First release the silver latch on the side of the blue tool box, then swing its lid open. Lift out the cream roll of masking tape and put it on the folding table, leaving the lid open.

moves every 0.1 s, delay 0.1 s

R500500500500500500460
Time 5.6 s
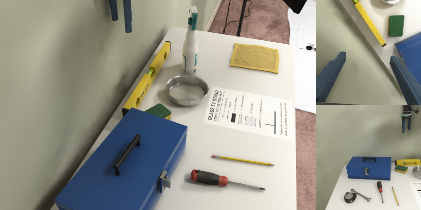C542 R471597450500600500553500415080e528542499

R503503492499502501460
R507507481498505502460
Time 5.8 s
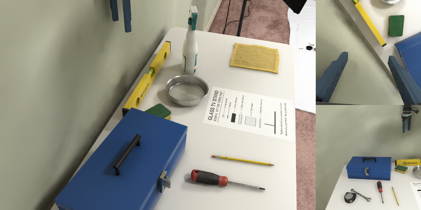C542 R471597450500600500553500415073e528542499

R511511469497509503460
R514514459495512504460
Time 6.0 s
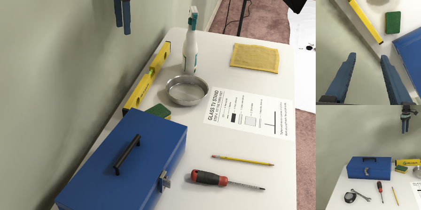C542 R474599444498600498548499412037e528543499

R515515455495513505470e494509494
R515516455495514505500
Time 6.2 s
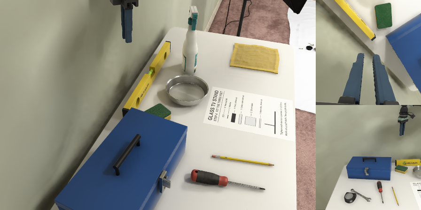C542 R477603434494600495539497408008e527547498

R515516454494514504500
R516516454494514505500
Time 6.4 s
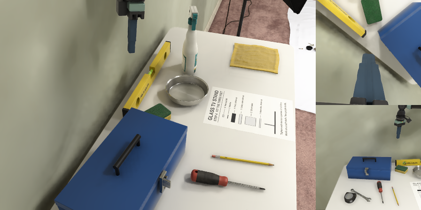C542 R481606424489599492529495404000e525548496

R516516454494514505500
R515515454494514505500e485511478
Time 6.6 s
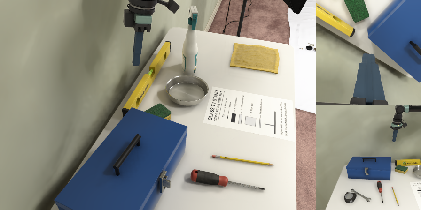C542 R484610414484598489519492402000e522552492

R515515455494515505500
R515515455494515505500
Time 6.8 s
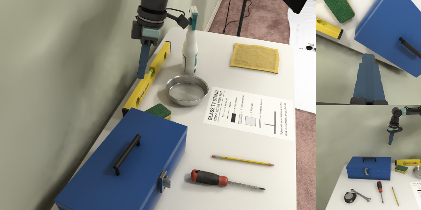C542 R488613404479597487509488401000e519554487

R515516455494514505500
R516516455494514505500
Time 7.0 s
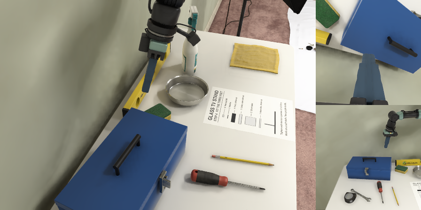C542 R491617394474595485498484401000e515558480

R515515455494514505500e488516458
R515515456494514505500e490514454
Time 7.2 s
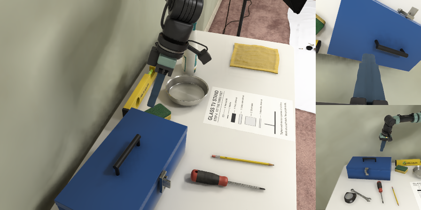C542 R495620383469594484489479403000e512562472

R515515455494514505500
R515515456494514505500
